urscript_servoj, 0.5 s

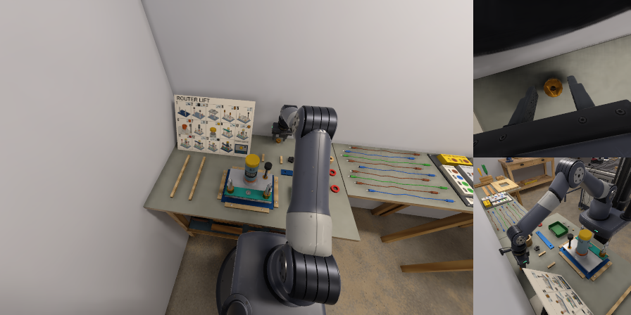R joints -1 66 50 0 53 0, 717 15 31, 20 0 -98, 1 -100 0, 50. Torso joints 528. Base. Head 9 52. Camera 16 165 707, 61 9 -79, 15 -99 0
servoj([-0.0216, 1.1454, 0.8670, -0.0003, 0.9226, 0.0082])
rq_move(139)
set_torso([0.528])
set_base([0.000, 0.000, 0.0000])
set_head([0.1504, 0.9073])

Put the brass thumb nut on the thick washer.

servoj([-0.0211, 1.1657, 0.8763, 0.0001, 0.8870, 0.0072])
set_base([0.000, 0.000, -0.0001])
set_head([0.1483, 0.9061])
